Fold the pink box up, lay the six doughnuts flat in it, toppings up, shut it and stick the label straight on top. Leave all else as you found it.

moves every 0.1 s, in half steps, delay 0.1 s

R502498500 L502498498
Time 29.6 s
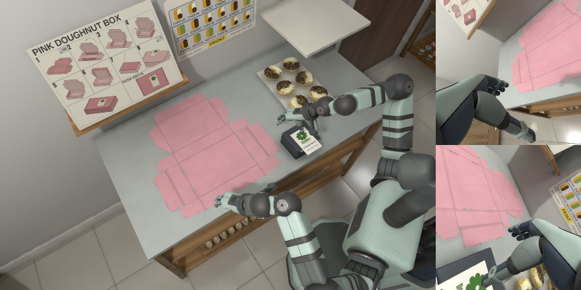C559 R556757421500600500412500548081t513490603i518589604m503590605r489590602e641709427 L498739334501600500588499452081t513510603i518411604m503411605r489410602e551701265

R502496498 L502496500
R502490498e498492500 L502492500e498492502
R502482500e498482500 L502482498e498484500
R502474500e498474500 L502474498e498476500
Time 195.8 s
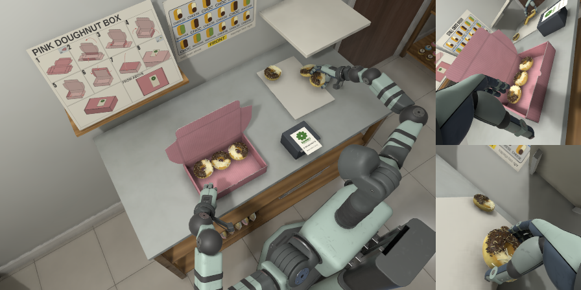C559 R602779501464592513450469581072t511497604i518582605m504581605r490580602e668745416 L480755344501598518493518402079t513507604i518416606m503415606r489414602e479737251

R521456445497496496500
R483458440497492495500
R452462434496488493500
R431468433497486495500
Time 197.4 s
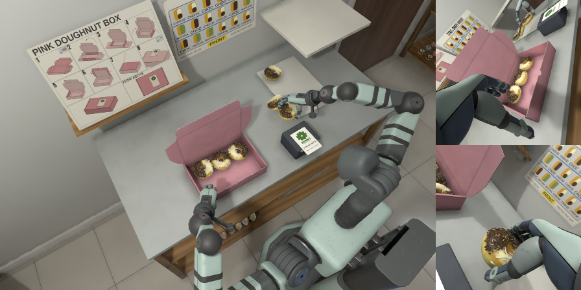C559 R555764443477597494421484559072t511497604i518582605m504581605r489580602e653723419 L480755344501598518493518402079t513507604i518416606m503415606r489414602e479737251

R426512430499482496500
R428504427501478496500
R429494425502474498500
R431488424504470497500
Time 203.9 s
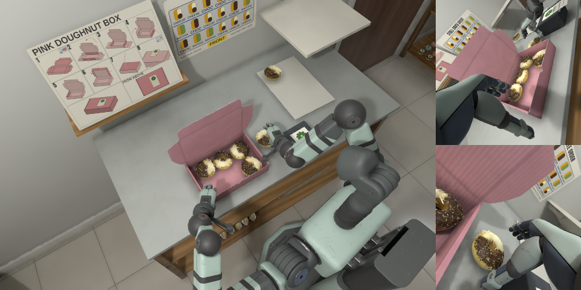C559 R536778421492595530475469592081t513487602i517591603m503592604r489592601e589692388 L480755344502598518493518402079t513507604i518416606m503415606r489414602e479737251

hold
hold
R493518514489500498500t500496498i500504498m500504498r500505498
R484536530478500494500t500494497i500506497m500506497r500506496
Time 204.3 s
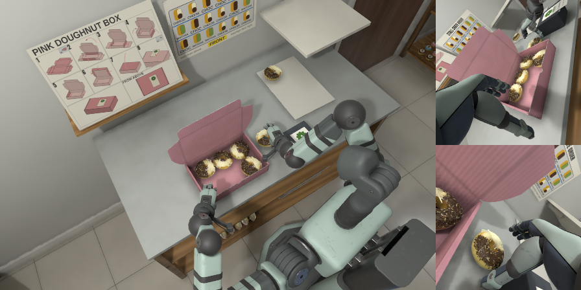C559 R536779421492595529475470592081t513487602i517591603m503592604r489592601e588692388 L480755344501598518493518402079t513507604i518416606m503415606r489414602e479737251

R483540536476500493500r500505497
R486538530480500494500i500503498
R492536518487500497500
R498532509492500500500
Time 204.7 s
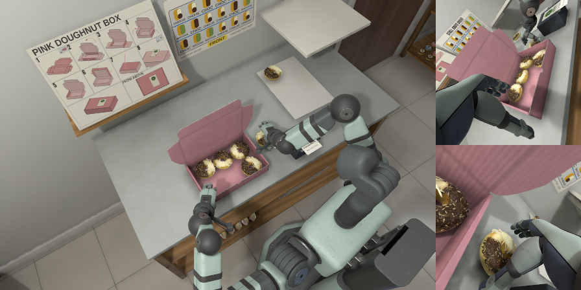C559 R533788428497599513475487596081t513482599i517597600m503597601r489598598e588698398 L480755344502598518493518402079t513507604i518416606m503415606r489414602e479737251

R501518504496500501500
hold
hold
hold
Rt495499500i500489505m500487504r500487504
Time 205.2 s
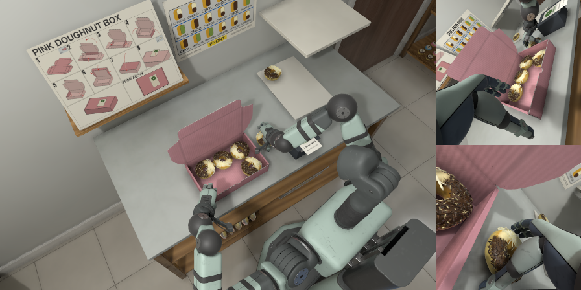C559 R532791428498599510475489596081t513482599i518597599m503598601r489598598e587701400 L480755344502598518493518402079t513507604i518416606m503415606r489414602e479737251

Rt496508504i500488505m500486504r500484504
Rt499515505i500487504m500486503r500486503
Rt501515504i500492502r500493501
Rt501510502
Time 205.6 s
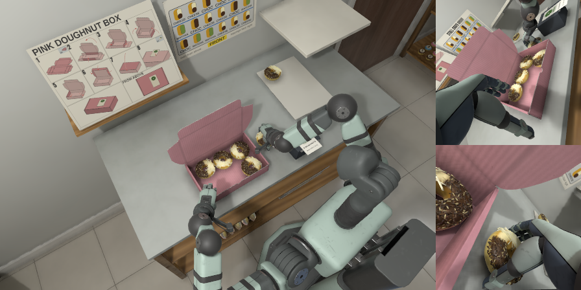C559 R532791428497599510475489596077t510493604i517583605m503583605r489582602e587701400 L480755344502598518493518402079t513507604i518416606m503415606r489414602e479737251

hold
hold
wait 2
R502464500
R502426500
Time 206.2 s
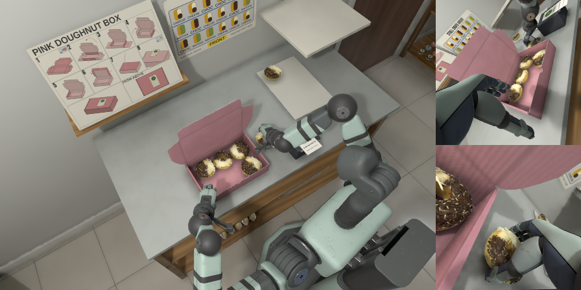C559 R532791428497599510475489596073t510496604i517581605m503582605r490581602e587701400 L480755344502598518493518402079t513507604i518416606m503415606r489414602e479737251

R505414495500496500500
R504422489500492500500
R505438476500482500500
R503452465500470500500
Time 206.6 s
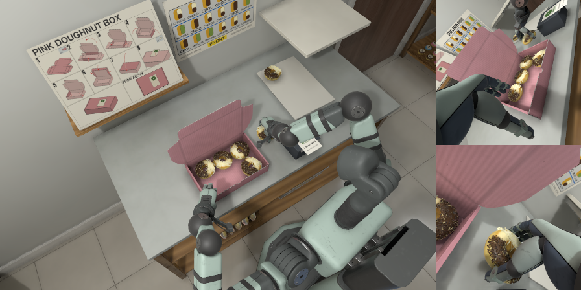C559 R532775427497599510472489595073t511496604i517581605m503582605r490581602e596693396 L480755344501598518493518402079t513507604i518416606m503415606r489414602e479737251

R500462461500464500500
R496472462498464500500e541494510
R489484466498464500500e530502516
R481494469500464500500e517506515
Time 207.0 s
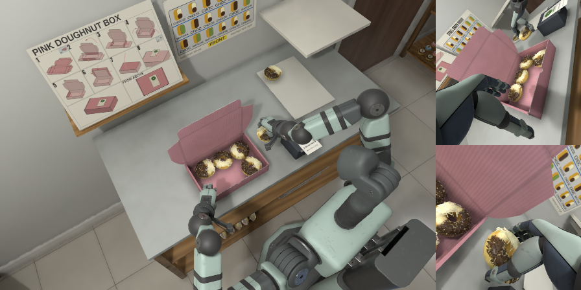C559 R532766419495599509449489585073t511496604i517581605m503582605r489581602e606689395 L480755344502598518493518402079t513507604i518416606m503415606r489414602e479737251

R479496470500464500500
R479496468500464500500
R479496468500464500500
R479498470498464500500
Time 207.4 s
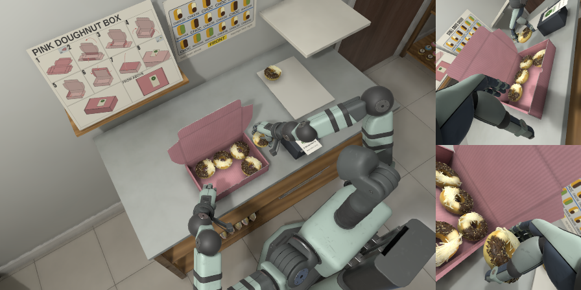C559 R527765412493599508427489568073t511496604i517581605m503582605r489581602e610690398 L480755344502598518493518402079t513507604i518416606m503415606r489414602e479737251

R477498470498464500500
R473498469500464502500
R466502462500464502500
R458506458498464500500
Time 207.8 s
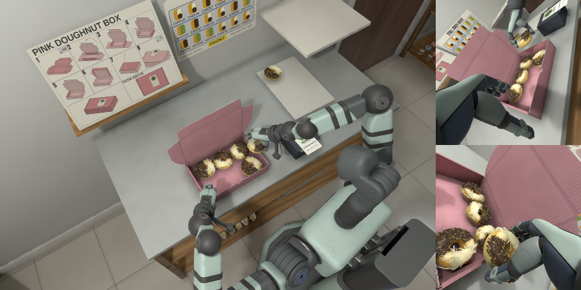C559 R521765405491599505412489545073t511496604i517581605m503582605r489581602e611692402 L480755344501598518493518402079t513507604i518416606m503415606r489414602e479737251

R452510455500464500500
R447512454500464500500
R447512454500464500500
R447512454498464500500
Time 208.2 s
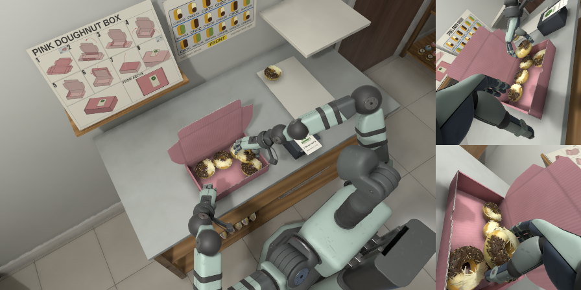C559 R510767395490599503402490519073t511496604i517581605m503582605r489581602e603695403 L480755344502598518493518402079t513507604i518416606m503415606r489414602e479737251

R449512453498464500500e448528507
R452512457500466502500
R472506473500480502500
hold
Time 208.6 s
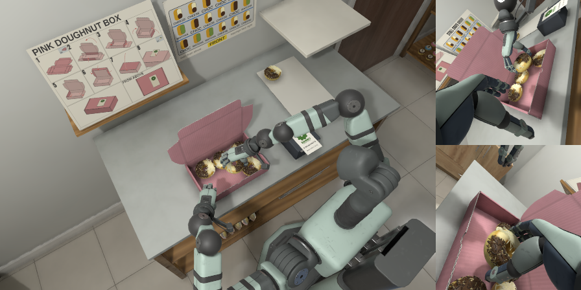C559 R498770385490599500401490492073t511496604i517581605m503582605r489581602e592700404 L480755344501598518493518402079t513507604i518416606m503415606r489414602e479737251

R504498499
R504498501500500500500
hold
hold
